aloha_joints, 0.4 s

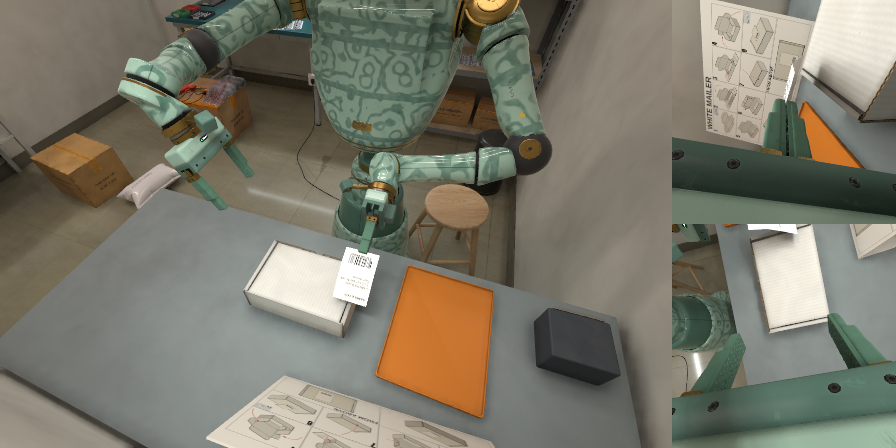R joints 80 23 -64 64 127 -106 -24, 570 -95 1116, -5 47 -88, 100 10 0, 88. L joints 49 36 -92 111 5 -99 40, 496 155 964, 93 10 -35, -35 -3 -94, 0. Torso joints 426. Base. Camera 896 297 1534, -58 -30 -75, -44 90 -3
[0.863, 0.634, -1.614, 1.932, 0.093, -1.729, 0.703, 0.00, 1.390, 0.396, -1.111, 1.119, 2.208, -1.851, -0.414, 0.80, 0.426, 0.000, 0.000, 0.000]

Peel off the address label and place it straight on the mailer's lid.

[0.893, 0.289, -1.586, 1.630, 0.155, -1.755, 0.667, 0.00, 1.389, 0.397, -1.111, 1.120, 2.208, -1.850, -0.415, 0.80, 0.426, 0.000, 0.000, 0.000]
